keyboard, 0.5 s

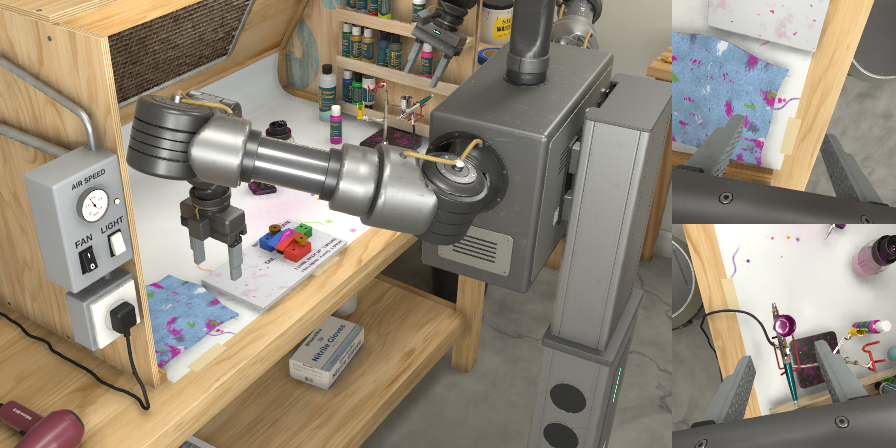R 191 773 1858, -38 92 -9, -78 -26 57, 59. L -214 879 1262, 0 100 0, 81 0 -58, 75. Base. Camera 1025, 0 53 85, 100 1 0

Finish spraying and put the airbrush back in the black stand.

R> a10 r27 s19 z6
